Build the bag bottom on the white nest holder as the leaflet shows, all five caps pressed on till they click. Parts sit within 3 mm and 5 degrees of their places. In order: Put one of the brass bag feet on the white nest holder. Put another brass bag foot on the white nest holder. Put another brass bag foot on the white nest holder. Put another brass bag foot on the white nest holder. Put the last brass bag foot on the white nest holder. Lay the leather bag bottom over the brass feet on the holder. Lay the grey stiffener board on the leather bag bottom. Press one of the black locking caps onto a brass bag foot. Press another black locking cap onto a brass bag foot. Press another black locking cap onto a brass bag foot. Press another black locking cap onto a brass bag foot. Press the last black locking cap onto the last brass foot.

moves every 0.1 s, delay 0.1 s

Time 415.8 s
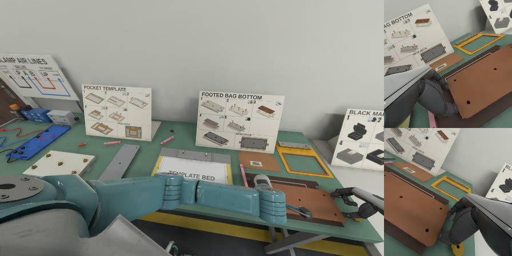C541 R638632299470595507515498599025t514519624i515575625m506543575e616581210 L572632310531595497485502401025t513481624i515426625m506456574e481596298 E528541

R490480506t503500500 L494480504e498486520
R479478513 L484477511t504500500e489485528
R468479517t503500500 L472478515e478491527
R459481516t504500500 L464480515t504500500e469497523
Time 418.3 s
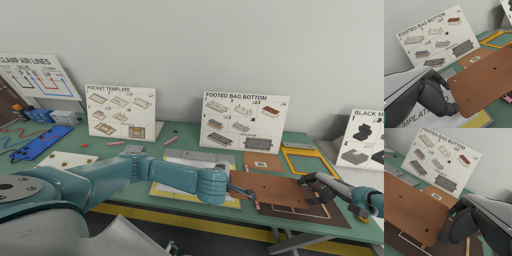C541 R601617305470595507515498599025t515519625i515574625m506543575e616582206 L534617315531595498485502401025t515481624i515426625m506456574e450592316 E528541

B497509500
Rt505501500 Li500500501 B497509500
B497509500
B497508500
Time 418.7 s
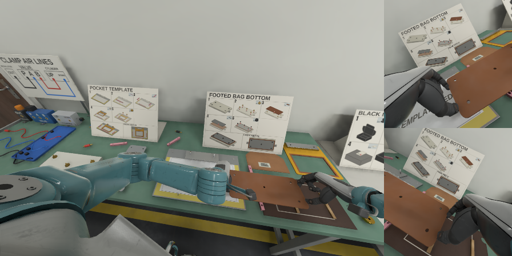C541 R601617305470595507515498599025t515519624i515574625m506543575e616582206 L534617315531595497485502401025t515481624i515426626m506456574e450592316 E528541

B498506500
Rt505500500 B499505500
Li500500499 B499504500
hold
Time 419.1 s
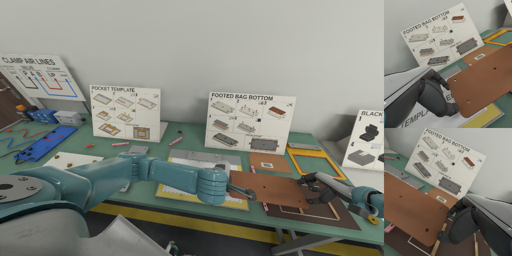C541 R601617305470595507515498599025t515519624i515574625m506543575e616582206 L534617315531595498485502401025t515481624i515426626m506456574e450592316 E528541

hold
Li501500500 B499501500
Lt506500500 B499502500
B499504500
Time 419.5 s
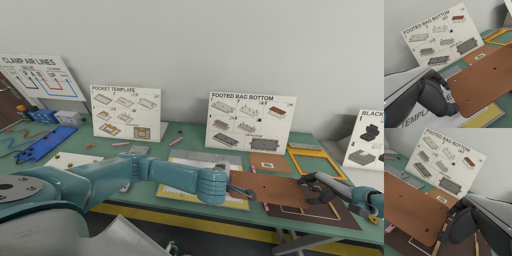C541 R600617305470595507515498599025t515519624i515574625m506543575e615582206 L534617315530595497485502401025t515481624i515426625m506456574e449592316 E528541

Ri500500501 B498506500
B498507500
B498507500
B497508500
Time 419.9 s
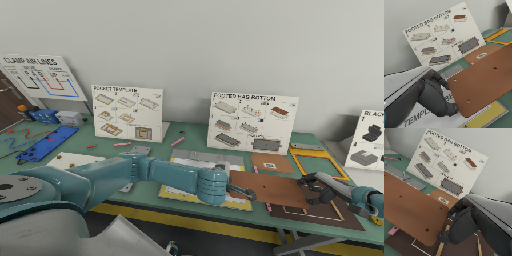C541 R601617305470595507515498599025t515519624i515575626m506543575e616582206 L534617315531595498485502401025t515481624i515426625m506456574e450592316 E528541

Ri501500499 B497509501
B497510501
Ri501500499 B497510500
B497509500
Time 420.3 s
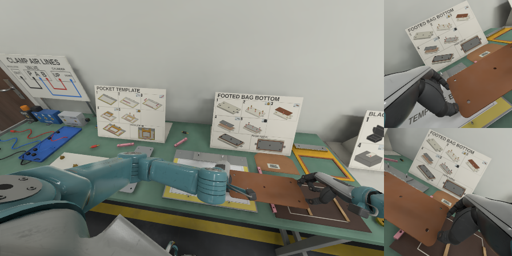C541 R601617305470595507515498599025t515519624i515575625m506543575e616582206 L534617315531595497485502401025t515481624i515426625m506456574e450592316 E528541

B497509500
B497508500
B498507500
Ri501499500 B498506500
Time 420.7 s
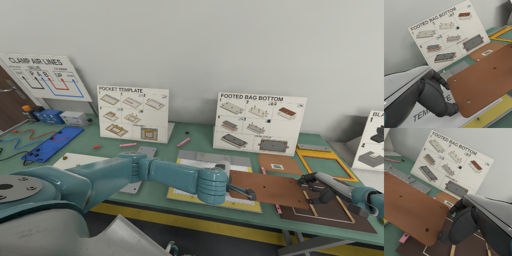C541 R601617305470595507515498599025t515519624i515575625m506543575e616582206 L534617315531595497485502401025t515481624i515426625m506456574e450592316 E528541

Rt506500500 B498505500
B499504500
hold
Ri500499501 Lt505499501
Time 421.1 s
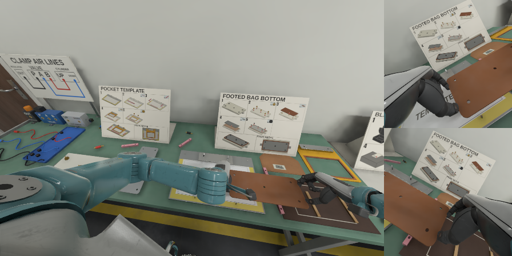C541 R601617305470595507515498599025t515519624i515574625m506543575e616582206 L534617315531595498485502401025t515481624i515426625m506456574e450592316 E528541

B499501500
B499503500
R496499500 Lt505500500 B498504500
Li500501501 B498505500
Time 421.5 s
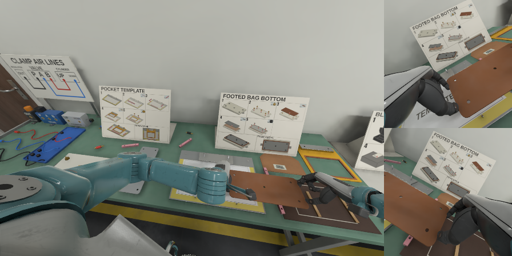C541 R601617305470595507515498599025t515519624i515574626m506543575e616582206 L534617315531595497485502401025t515480625i515426625m506456574e450592316 E528541

B498507500
B498508500
Ri501500499 B497509500
B497509500
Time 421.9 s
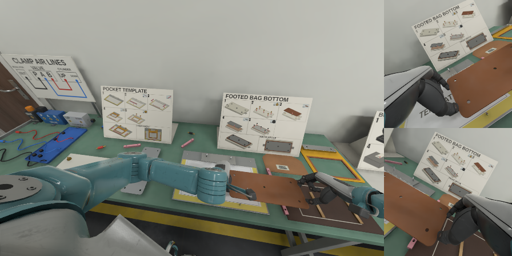C541 R601617305470595507515498599025t515519624i515574626m506543575e616582206 L534617315530595497485502401025t515481625i515426626m506456574e450592316 E528541

Rt505500501 Li500501499 B497509500
B497509500
Li500500499 B497509500
B497509500
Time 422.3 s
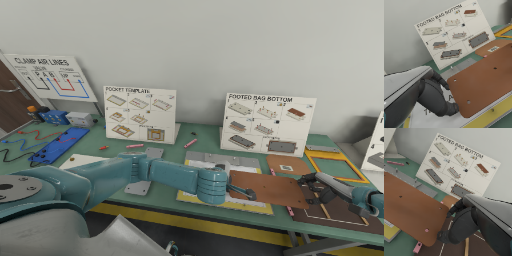C541 R601617305470595507515498599025t515519625i515574625m506543575e616582206 L534617315530595497485502401025t515481625i515426625m506456574e450592316 E528541

B497508500
Rt505500500 B498507500
Lt505499499i501500500 B498506500
Ri501500501 B498505500
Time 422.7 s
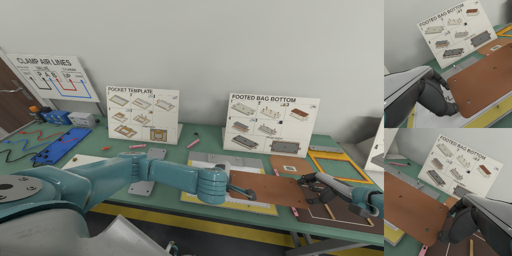C541 R601617305470595507515498599025t515519625i515574625m506543575e616582206 L534617315531595497485502401025t515481625i515426625m506456574e450592316 E528541

B499504500
Rt505500499
Ri500499500 Lt502499500i500501500
Lt501495500i501505500m501500498 B499501500
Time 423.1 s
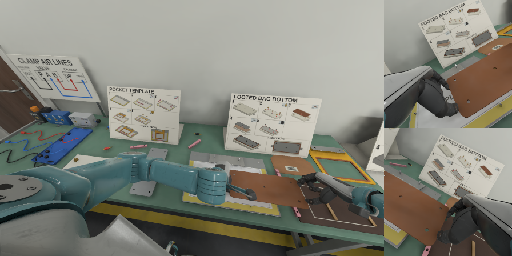C541 R601617305470595507515498599025t515519624i515575626m506543575e616582206 L534617315531595497485502401024t515480624i515426625m506456574e450592316 E528541

Rt504500500 Lt501491499i501509499m501500497 B499503500
B499505500
Lt502496500i501505499m500500497 B498506500
Lt501501501i501500500m500500497 B497507500
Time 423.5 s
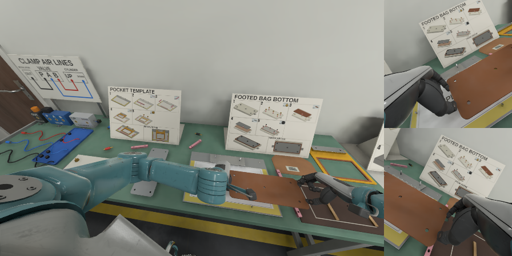C541 R601617305470595507515498599025t515519624i515574626m506543575e616582206 L534617315531595498486502401016t514474623i515431625m507456571e450592316 E528541

Lt501502501m500500497 B497508500
Lt501503500i500498500 B497508500
Rt504501501 B497509500
Lt501503500i500498500m500500501 B497509500
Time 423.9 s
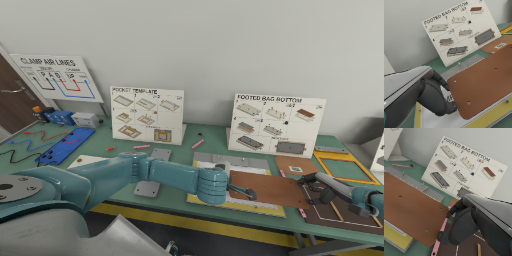C541 R600617305470595507515498599025t515519624i515574626m506543575e615582206 L534617315531595498486502401019t514477624i515429624m507456568e450592316 E528541

Ri500501500 Lm500500502 B497510500
Rt504502500 Lm500500503 B497509500
Li501499501 B497509500
Li501499501m500500502 B498508501
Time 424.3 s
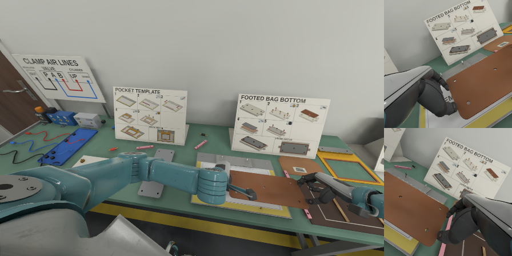C541 R601617305470595507515498599025t515519625i515574626m506543575e616582206 L534617315531595498486502401020t514477624i514428624m507456570e450592315 E528541

Ri501500499 B498507500
Lt502503501m500500502 B498506500
B498505500
hold
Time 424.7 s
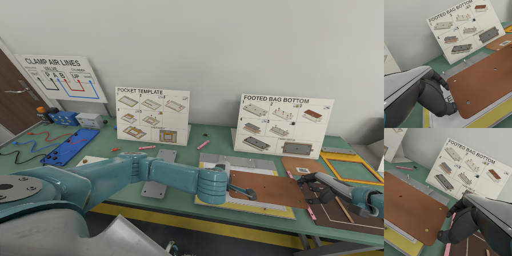C541 R601617305470595507515498599024t515520625i515575625m506543575e616582206 L534617315531595498486502401022t513478624i515427625m507457573e450592316 E528541

B500501500
Ri500500501 B499504500
Rt503500500 B496512500
B492523500
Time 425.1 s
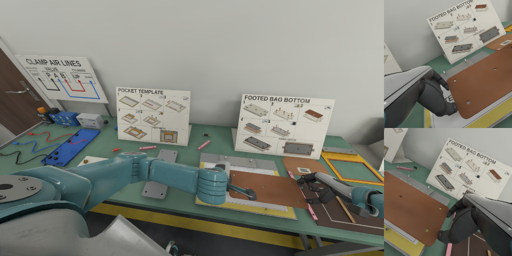C541 R600617305470595507515498599025t515520625i515575625m506543575e615582206 L534617315530595498486502401022t513479624i515427625m507457573e449592316 E528541

B488535500
Ri501499500 B485545501
B483553501
B482557500
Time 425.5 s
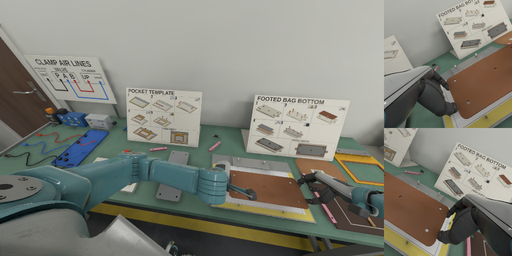C541 R600617305470595507515498599025t515519624i515574625m506543575e615582206 L534617315531595498486502401022t514479624i515427625m507457573e449592316 E528541

B481559500
Ri500499500 B481558500
B482554500
B484548501
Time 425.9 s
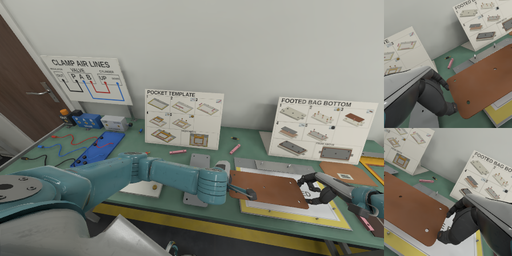C541 R601617305470595507515498599025t515519624i515574625m506543575e619582205 L534617315531595498486502401022t514479624i515427625m507457573e453592315 E528541

B487540501
B490529500
B494518500
R500501500500500501500t504500499i501500500
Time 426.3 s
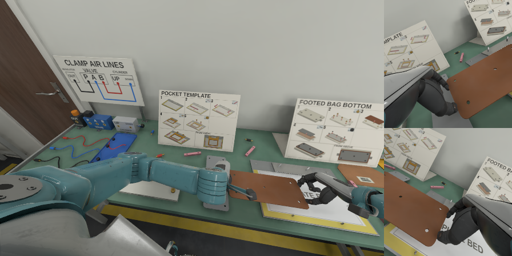C541 R601617305470595507515498599025t515519624i515574625m506543575e617582205 L534617315531595498486502401022t514479624i515427625m507457573e451592315 E528541

hold
hold
hold
Rt504501501
